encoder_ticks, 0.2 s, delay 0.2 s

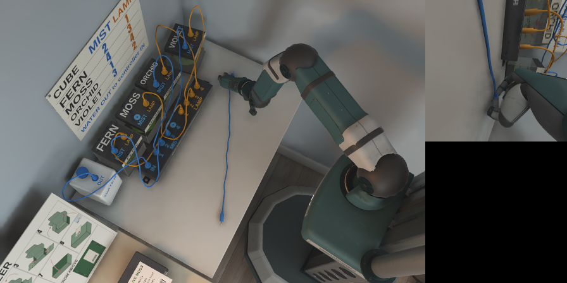R joints 22 77 94 -49 -61, 627 -254 2, 30 -69 -66, 93 38 3, 2, tips 17 35 105, 18 59 106, 6 44 66. Torso joints 725. Base. Camera 253 469 1361, 19 -31 -93, -83 -56 2
2299,2918,3114,1487,1356,2,17,35,105,18,59,106,6,44,66,725,0,0,2048

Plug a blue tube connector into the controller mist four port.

2293,2810,3209,1503,1407,0,19,42,102,20,51,104,7,45,63,725,0,0,2048
